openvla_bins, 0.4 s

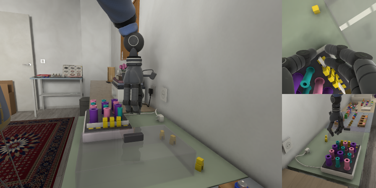R -24 68 599, 1 99 17, -30 16 -94, 17, tips 0 -39 176, 15 0 171, -15 0 171. Base. Camera 301, 4 -98 -18

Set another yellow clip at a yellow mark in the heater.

144 136 133 129 186 134 28 128 128 128 128 128 128 128 128 128 128 128 128
